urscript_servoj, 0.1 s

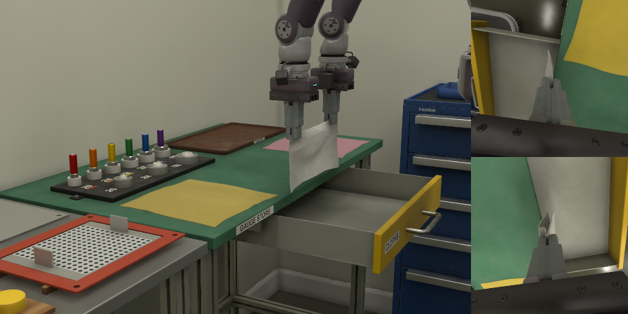R joints -12 60 -11 106 0 26 -77, 481 -96 986, 0 0 -100, -100 2 0, 2. L joints -11 44 21 85 0 30 -80, 485 103 985, -1 0 -100, 100 -2 -1, 3. Torso joints 856. Base. Camera -106 1335 1262, 50 -83 -23, -86 -51 -1
servoj([-0.2174, 1.0388, -0.1941, 1.8441, 0.0039, 0.4472, -1.3380]) # right
rq_move(248) # right
servoj([-0.1994, 0.7702, 0.3649, 1.4921, 0.0078, 0.5194, -1.3980]) # left
rq_move(247) # left
set_torso([0.856])
set_base([0.000, 0.000, 0.0000])

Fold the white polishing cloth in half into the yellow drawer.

servoj([-0.2166, 1.0433, -0.1926, 1.8411, 0.0018, 0.4440, -1.3370]) # right
rq_move(255) # right
servoj([-0.1990, 0.7740, 0.3665, 1.4904, 0.0064, 0.5157, -1.3970]) # left
rq_move(242) # left
set_base([0.000, 0.000, -0.0001])
